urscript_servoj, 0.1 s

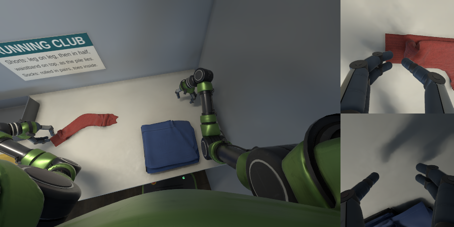R joints 0 17 98 35 -94 125, 587 -160 859, 0 0 -100, -44 -90 0, 69, tips 0 -44 146, 12 43 147, -12 42 147. L joints 60 29 80 48 -115 91, 415 634 863, 5 -5 -100, 67 -74 8, 16, tips 0 17 145, 12 -16 147, -12 -16 147. Torso joints 578. Base. Camera 99 -6 1566, 48 -6 -87, -11 -99 0
servoj([0.0067, 0.2999, 1.7085, 0.6192, -1.6389, 2.1817]) # right
rq_move(115) # right
set_thumb([0.000, -0.044, 0.146]) # right
set_index([0.012, 0.043, 0.147]) # right
set_middle([-0.012, 0.042, 0.147]) # right
servoj([1.0509, 0.4991, 1.3965, 0.8312, -2.0115, 1.5869]) # left
rq_move(223) # left
set_thumb([0.000, 0.017, 0.145]) # left
set_index([0.012, -0.016, 0.147]) # left
set_middle([-0.012, -0.016, 0.147]) # left
set_torso([0.578])
set_base([0.000, 0.000, 0.0000])

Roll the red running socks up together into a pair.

rq_move(114) # right
set_index([0.012, 0.042, 0.147]) # right
set_middle([-0.012, 0.043, 0.147]) # right
servoj([1.0424, 0.4818, 1.4680, 0.7864, -2.0105, 1.6425]) # left
rq_move(215) # left
set_thumb([0.000, 0.019, 0.145]) # left
set_index([0.012, -0.017, 0.147]) # left
set_middle([-0.012, -0.018, 0.147]) # left
set_base([0.000, 0.000, -0.0002])
